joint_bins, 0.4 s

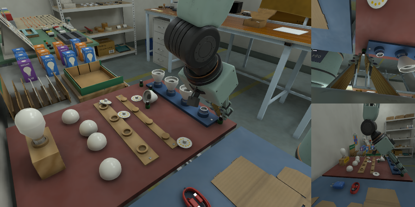R joints 35 39 127 -27 48 -10, 322 -348 53, -59 -1 -81, 0 -100 1, 15. Torso joints 115. Base. Camera 813 -87 436, -51 -65 -57, -79 61 0

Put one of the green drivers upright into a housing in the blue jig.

128 127 128 129 129 127 13 128 128 128 128
